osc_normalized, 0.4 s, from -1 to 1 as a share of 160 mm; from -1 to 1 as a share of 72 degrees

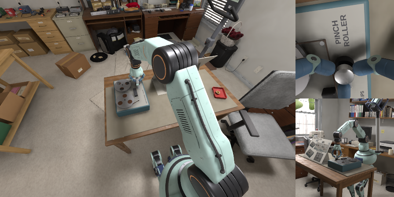R 582 138 106, 0 0 -100, -60 -80 0, 27, tips 0 -23 131, 18 10 132, -18 10 132. Base. Camera 45 192 665, 55 -14 -82, -24 -97 0

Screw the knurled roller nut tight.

[0.000, 0.001, 0.001, -0.003, -0.005, 0.699, 0.63, 0.000, 0.000, 0.000, 0.000, 0.000, 0.000, 0.000, 0.000, 0.000, 0.000, 0.000, 0.000]
